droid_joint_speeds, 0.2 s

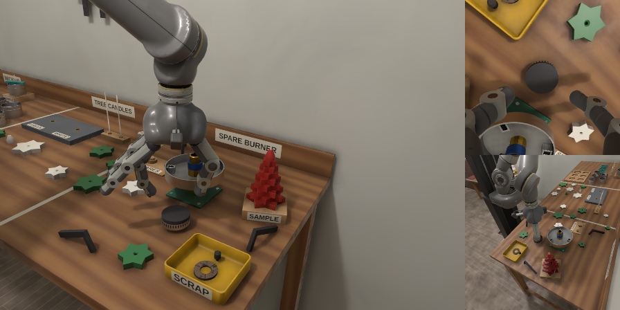R joints -37 37 -73 122 27 67 147, 464 -161 893, -1 2 -100, -68 73 3, 73, tips 0 -49 176, 30 124 157, 0 47 178, -30 124 157. Torso joints 685. Camera 64 -576 1239, 74 52 -43, 59 -80 5

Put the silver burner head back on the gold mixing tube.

[0.19, 0.13, 0.23, 0.11, 0.32, -0.23, -0.14, 0.52, 0.000, 0.000, 0.000, 0.000, 0.000, 0.000, 0.000, 0.000, 0.000, 0.000, 0.000, 0.000, 0.001]
